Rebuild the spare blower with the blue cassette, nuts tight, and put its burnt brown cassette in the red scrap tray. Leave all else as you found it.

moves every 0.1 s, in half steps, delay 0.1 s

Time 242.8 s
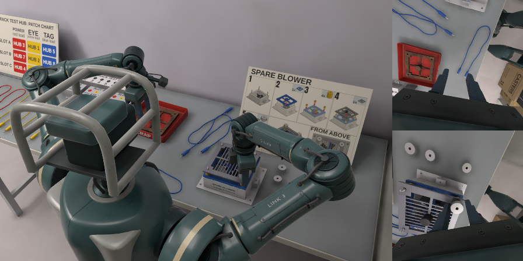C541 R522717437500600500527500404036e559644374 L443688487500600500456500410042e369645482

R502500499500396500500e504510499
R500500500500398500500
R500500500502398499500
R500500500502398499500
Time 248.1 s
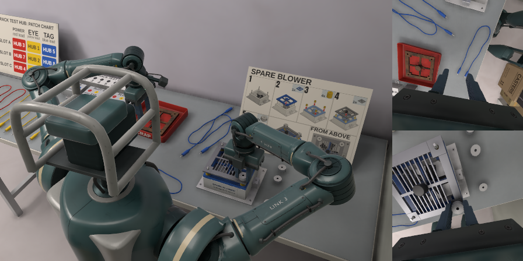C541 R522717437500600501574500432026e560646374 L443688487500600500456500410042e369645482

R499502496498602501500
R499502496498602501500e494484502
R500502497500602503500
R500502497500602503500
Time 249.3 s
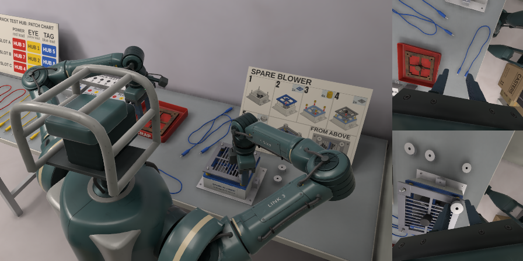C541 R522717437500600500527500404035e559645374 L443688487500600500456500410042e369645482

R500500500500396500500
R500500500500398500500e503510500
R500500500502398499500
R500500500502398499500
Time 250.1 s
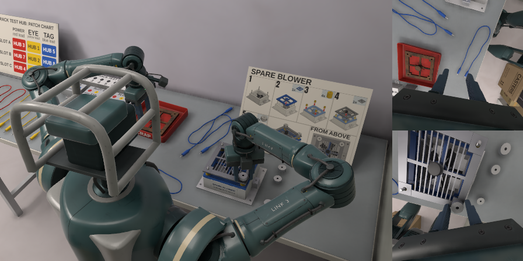C541 R522717437500600500596500527035e561650374 L443688487500600500456500410042e369645482

R500500500502398499500
R500500500500396500500e501508502
R500502500500398500500
R500500500500398500500
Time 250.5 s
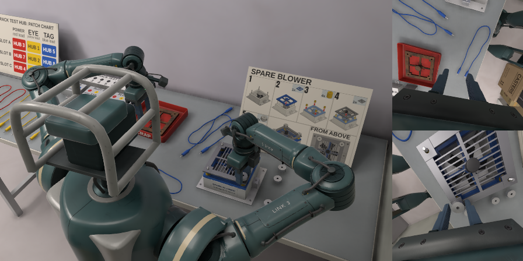C541 R522717437500600500549500587035e561652374 L443688487500600500456500410042e369645482

R500500500502398499500
R500500500502396499500e502504499
R500500500500398500500
R500500500500398500500
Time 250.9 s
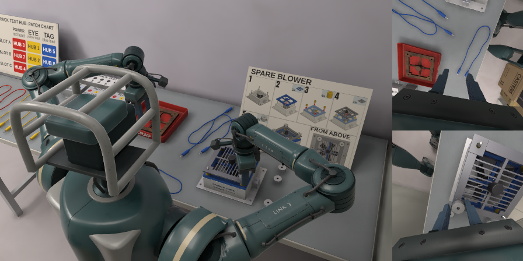C541 R522717437500600500473500596035e562654374 L443688487500600500456500410042e369645482

R500500500500398500500
R500500500502396499500e500504500
R500500500502396499500
R500500500502398499500
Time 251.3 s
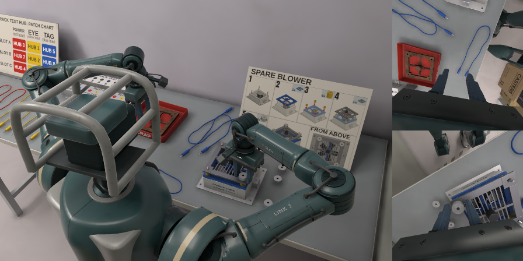C541 R522717437500600500413500549035e562656374 L443688487500600500456500410042e369645482

R500500500500398500500
R500500500499398498500e500502503
R500500500502404499485
R500500500502438499500
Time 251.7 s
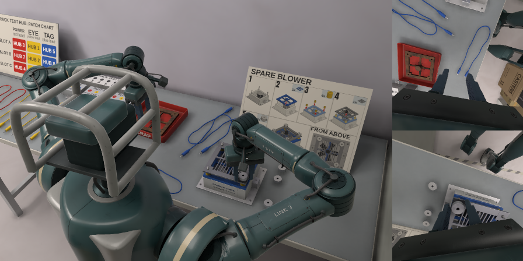C541 R522717437500600500403500475035e562657374 L443688487500600500456500410042e369645482

R500500500500474500500
hold
hold
hold
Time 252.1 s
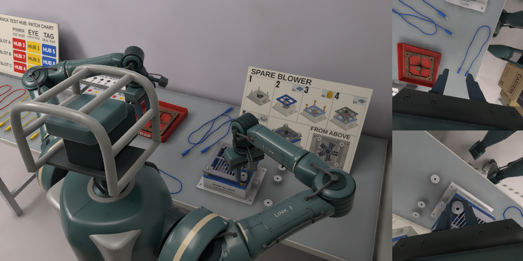C541 R522717437500600500407500464026e562658374 L443688487500600500456500410042e369645482

hold
R500500500500500500493
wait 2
R500500500500544500500
R500502500500586500500
R500502500498600501500e498492501
R500500500498602501500
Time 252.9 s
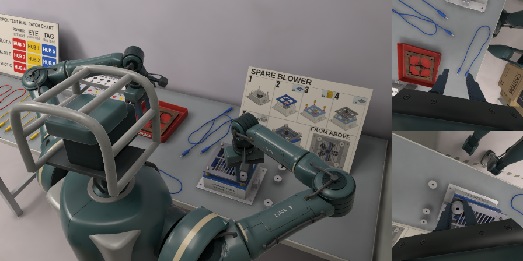C541 R522717437500600500400500505025e562657374 L443688487500600500456500410042e369645482

R500500500498604501500
R502500499498604501500
R503500500498602501500e499488498
R503500500498602501500
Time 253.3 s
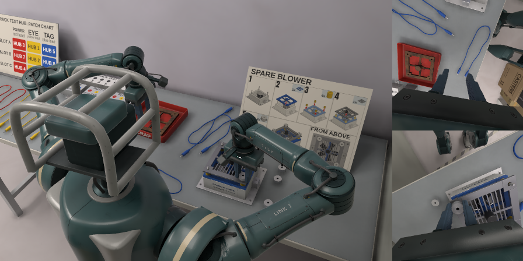C541 R522717437501600500433500575025e562655374 L443688487500600500456500410042e369645482

R502500499498602501500
R502500499500602500500
R503500498500602500500
R503500498498604501500e499486496
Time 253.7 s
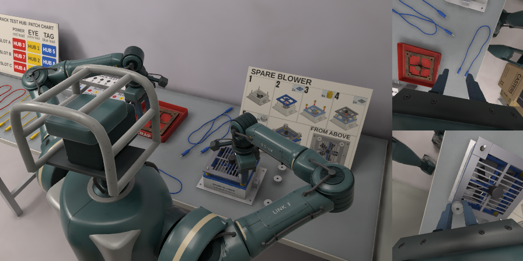C541 R522717437500600500505500600025e561654374 L443688488500600500456500410042e369645482

R503500498498604501500
R503500498498604501500
R502500496498602501500
R502500496498602501500
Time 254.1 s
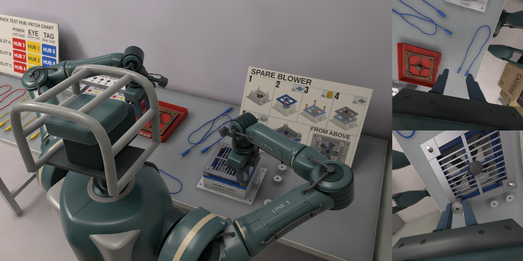C541 R522717437500600500574500567025e561651374 L443688488500600500456500410042e369645482

R502502496498604501500e497488500
R502502496498604501500
R502502496498602501500
R501502494497602502500
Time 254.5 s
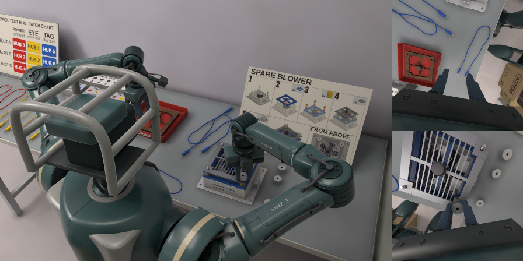C541 R522717437500600501600500495025e560649374 L443688487500600500456500410042e369645482

R499502496498604504500e498486497
R499502496500604503500
R499502496498602501500
R499502496498602501500
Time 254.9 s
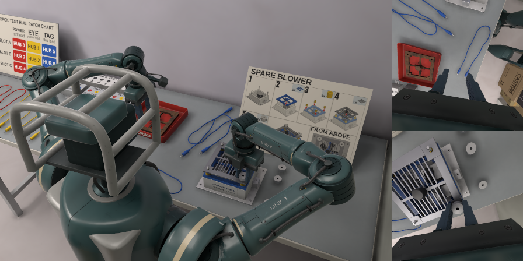C541 R522717437500600501574500432025e560647374 L443688487500600500456500410042e369645482

R499502496500602503500
R499502496500602503500e494484499
R498502497500602503500
R499502498500596503511
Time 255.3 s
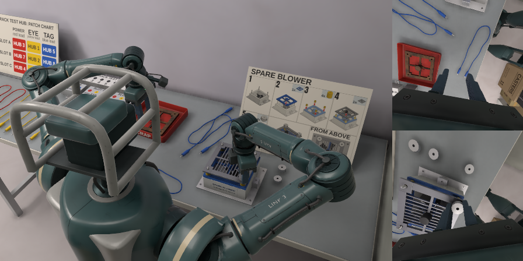C541 R522717437501600501495501400025e558643374 L443688487500600500456500410042e369645482

R499502498500562503500
R499500498498520501500
R500498500500464500500
R500500500500418500500
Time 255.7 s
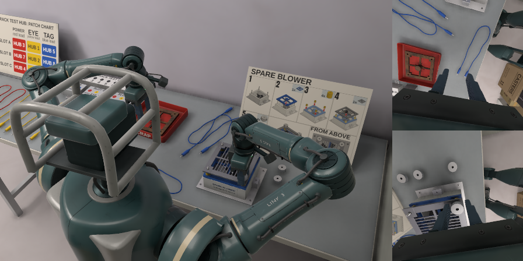C541 R522717437500600500463500407036e558643374 L443688487500600500456500410042e369645482

R500500500500400500500
R500500500500398500500e504510499
R500500500502398499500
R500500500502398499500
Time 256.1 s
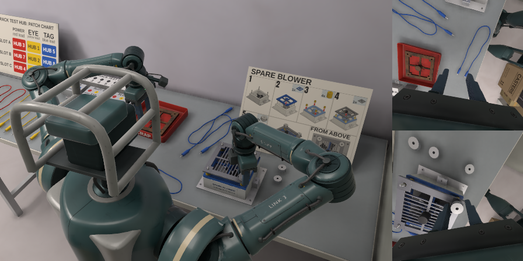C541 R522717437500600500536500407036e559646374 L443688487500600500456500410042e369645482

R500500500500396500500
R500500500500398500500
R500500500502398499500e502506499
R500500500502396499500
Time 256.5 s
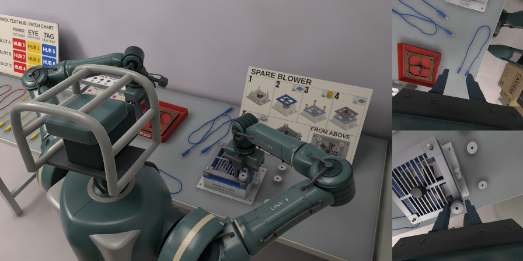C541 R522717437500600500591500459036e560648374 L443688487500600500456500410042e369645482

R500500500500398500500
R500500500500398500500
R500500500502398499500
R500500500502398499500e502506499
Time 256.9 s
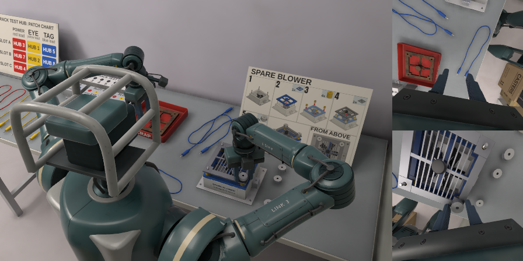C541 R522717437500600500593500536036e561651374 L443688487500600500456500410042e369645482

R500502500500396500500
R500500500500396500500
R500500500500398500500
R500500500502398499500e500504503
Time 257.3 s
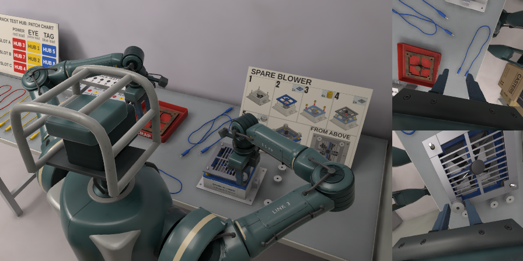C541 R522717437500600500540500592036e561654374 L443688487500600500456500410042e369645482

R500500500502398499500
R500500500500398500500
R500500500500398500500
R500500500502398499500e500502500
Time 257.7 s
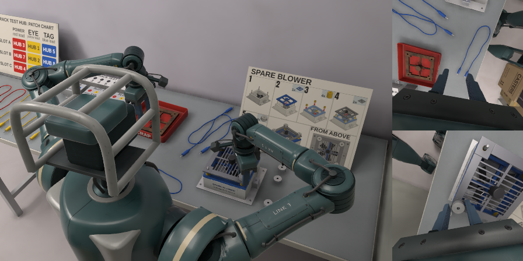C541 R522717437500600500464500593036e562655374 L443688487500600500456500410042e369645482

R500500500502396499500
R500500500502396499500
R500500500500398500500
R500500500499398498500
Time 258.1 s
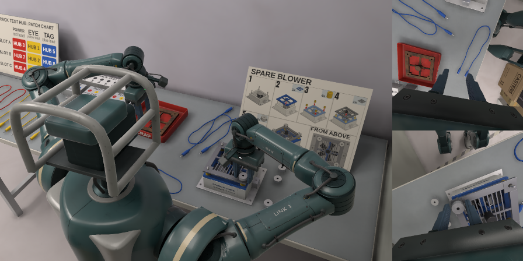C541 R522717437500600500408500540036e562657373 L443688487500600500456500410042e369645482

R498500501502398499500e498500504
R500500500502404499479
R500500500500438500500
R500500500500474500500
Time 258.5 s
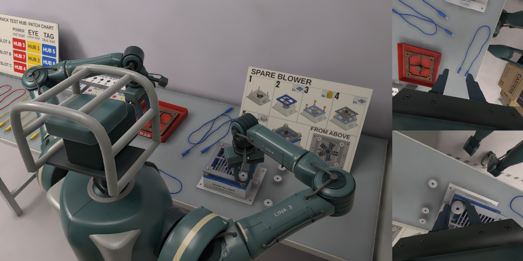C541 R522717437500600500405500470028e562657374 L443688487500600500456500410042e369645482

hold
hold
hold
hold
R500500500500544500500
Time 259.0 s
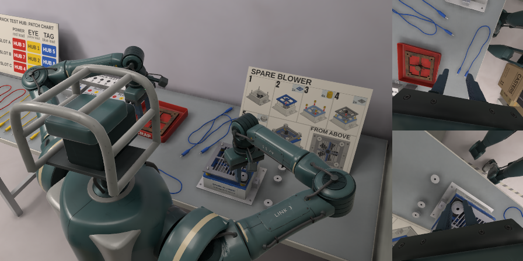C541 R522717437500600500407500464026e562658374 L443688487500600500456500410042e369645482

R500500500500588500500
R500500500498602501500
R500500500498602501500e498492501
R501500502498602501500
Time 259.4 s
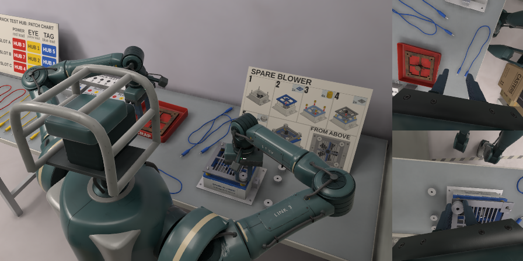C541 R522717437500600500406500535026e562657374 L443688487500600500456500410042e369645482

R503500500498602501500
R503500500500604500500e499490498
R503500500500604500500
R503500500500602500500
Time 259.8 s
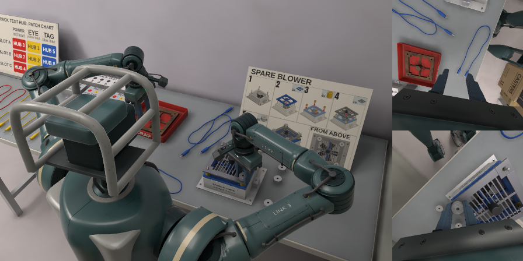C541 R522717437500600500458500591026e562655374 L443688487500600500456500410042e369645482

R503500498500602500500
R503500498500604500500e497486500
R503500498498604501500
R503500498498604501500
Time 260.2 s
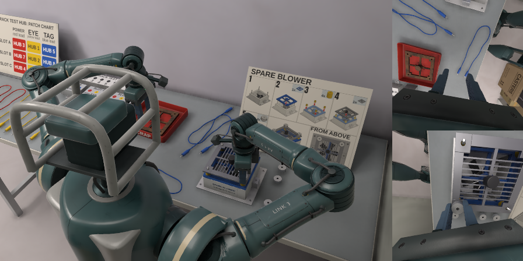C541 R522717437500600500534500594026e561653374 L443688488500600500456500410042e369645482

R503500498498602501500
R500500497498602501500
R500502497498602501500e497488500
R500502497498602501500
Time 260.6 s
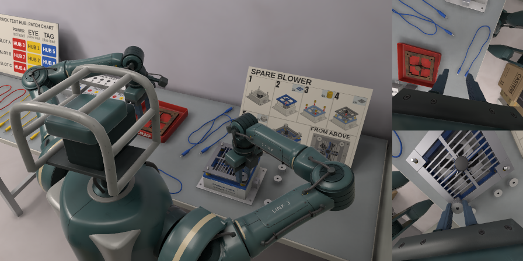C541 R522717437500600500591500542024e561651374 L443688487500600500456500410042e369645482

R500502497498604501500
R500502497498604501500
R500502497500602503500e498486497
R500502497500602503500
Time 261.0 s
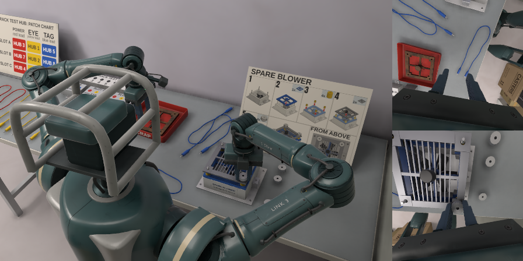C541 R522717437501600501594500466024e560648374 L443688487500600500456500410042e369645482

R500502497500602503500
R500502497500602503500
R500502497500604503500
R500502497500602503500e494484499
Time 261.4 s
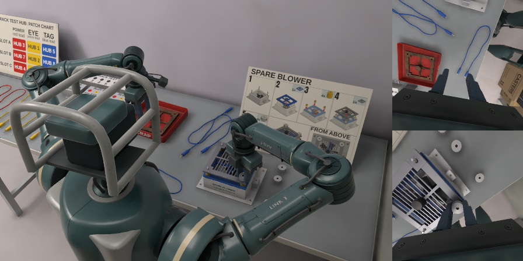C541 R522717437501600501542500409024e559646374 L443688487500600500456500410042e369645482

R500502497500602503500
R500502497500602503500
R500502497500596503511
R500502497498562501500
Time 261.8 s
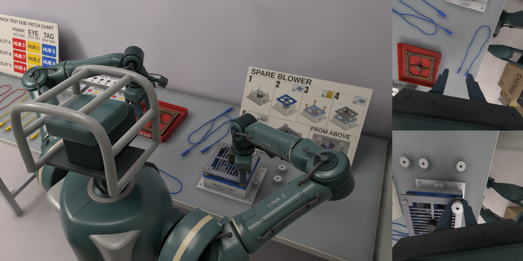C541 R522717437500600500468501405027e558643374 L443688487500600500456500410042e369645482

R500500497498520501500
R500500500501464502500
R498500501501418502500
R500500500500400500500e503508500
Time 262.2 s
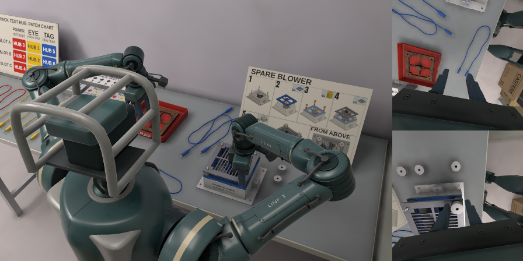C541 R522717437500600500478500402035e558643374 L443688487500600500456500410042e369645482

R501500502502398499500
R500500500502398499500
R500500500502398499500
R500500500502396499500
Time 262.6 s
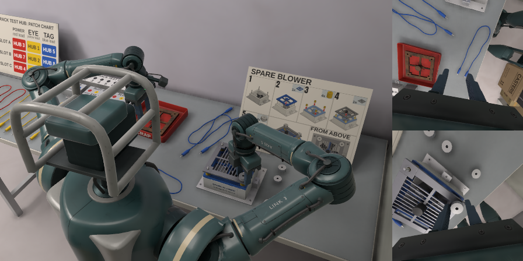C541 R522717437500600500561500421035e560647374 L443688487500600500456500410042e369645482

R500500500500396500500
R500500500500398500500e501506502
R500500500502398499500
R499500498502398499500
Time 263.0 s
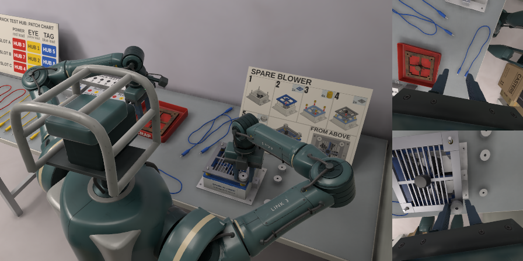C541 R522717437500600500598500478035e560649374 L443688487500600500456500410042e369645482

R500500500500398500500
R500500500500398500500
R500500500502398499500e500506503
R500500500502396499500
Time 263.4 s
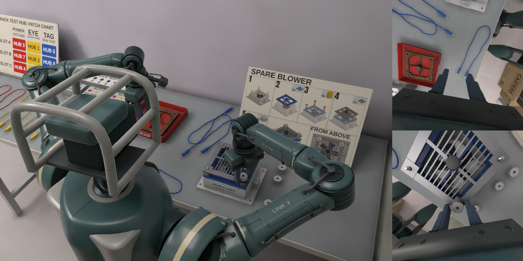C541 R522717437500600500579500561035e561652374 L443688487500600500456500410042e369645482

R500500500502396499500
R500500500500398500500
R500500500500398500500e502504499
R500500500500396500500
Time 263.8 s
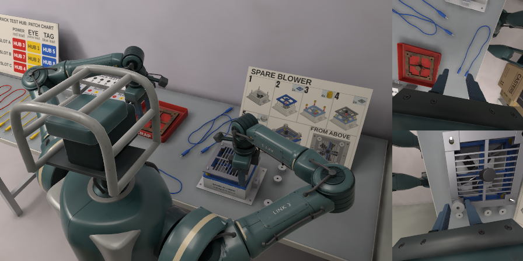C541 R522717437500600500512500599035e561654374 L443688487500600500456500410042e369645482

R500500500502398499500
R500500500502398499500
R500500500500398500500
R500500500500398500500e498502504
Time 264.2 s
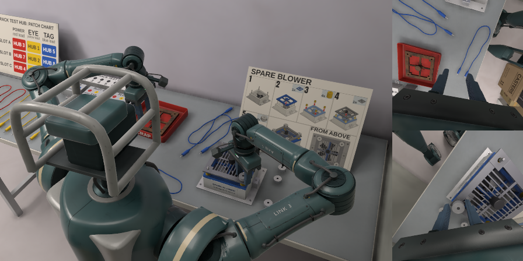C541 R522717437500600500439500579035e562656374 L443688487500600500456500410042e369645482

R501500502502398499500
R500500500502398499500
R500500500500396497500
R500500500502396499500
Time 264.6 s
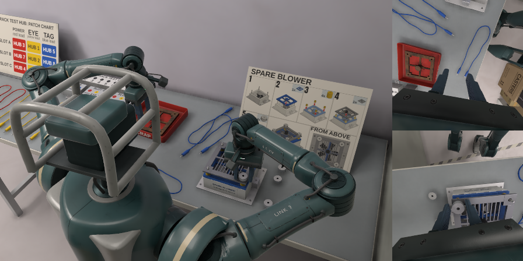C541 R522717437500600500401500512035e562657374 L443688487500600500456500410042e369645482

R498500501500404500479e502504499
R500502500499438498500
R500500500500474500500
hold
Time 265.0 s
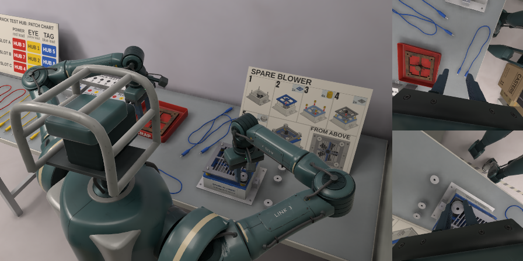C541 R522717437500600500406500465026e562658374 L443688487500600500456500410042e369645482

R500500500500500500500
hold
hold
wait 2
R500500500500546500500
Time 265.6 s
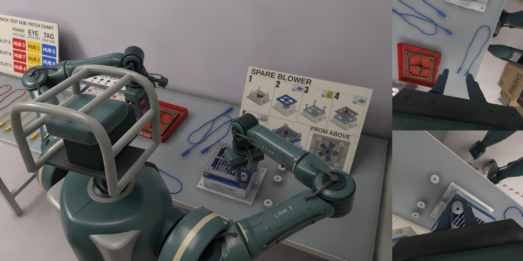C541 R522717437500600500407500464024e562658374 L443688487500600500456500410042e369645482

R500500500500590500500
R500500500498606501500e497486502
R500500500498608501500
R502500499498608501500
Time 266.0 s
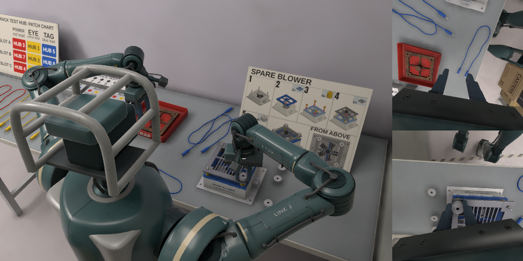C541 R522717437500600500407500537024e562656374 L443688487500600500456500410042e369645482

R502500499498608501500
R502500499498608501500
R502500499498608501500
R502500499498608501500e499488498
